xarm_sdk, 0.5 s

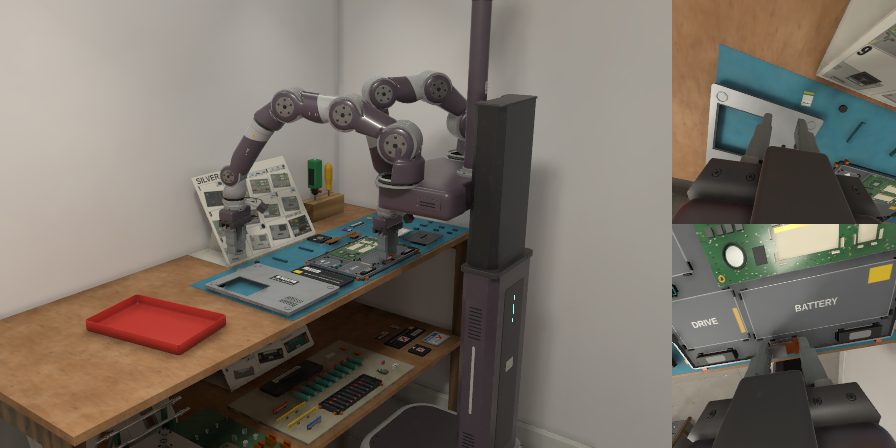R 217 1 39, -1 -1 -100, -1 -100 1, 41. L 521 352 91, 1 0 -100, 15 -99 0, 34. Base. Camera -928 1764 785, 58 -76 -30, -80 -61 0
right.set_servo_cartesian([217.5, 1.0, 38.7, 179.5, 0.6, -0.6])
right.set_gripper_position(374)
left.set_servo_cartesian([521.0, 352.3, 90.6, -179.8, -0.5, 8.8])
left.set_gripper_position(307)
base.move(0.0, 0.0, 0.0)

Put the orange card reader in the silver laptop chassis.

right.set_servo_cartesian([217.4, 1.6, 30.4, 179.5, 0.5, -0.6])
right.set_gripper_position(320)
left.set_servo_cartesian([520.5, 352.6, 90.8, -179.8, -0.5, 8.8])
base.move(0.0, -0.1, 0.0)
